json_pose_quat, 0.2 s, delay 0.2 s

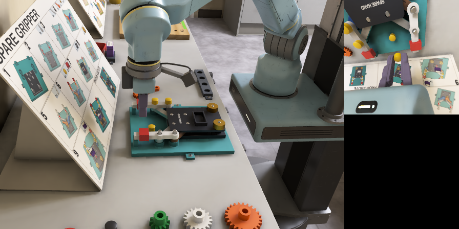R 540 401 927, 0 0 -100, -1 100 0, 15. Camera 583 1030 1337, -14 -82 -55, -99 12 7
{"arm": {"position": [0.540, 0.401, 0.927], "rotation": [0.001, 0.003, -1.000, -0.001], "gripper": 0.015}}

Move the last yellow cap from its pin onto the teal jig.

{"arm": {"position": [0.547, 0.391, 0.884], "rotation": [0.000, 0.003, -1.000, 0.000], "gripper": 0.008}}
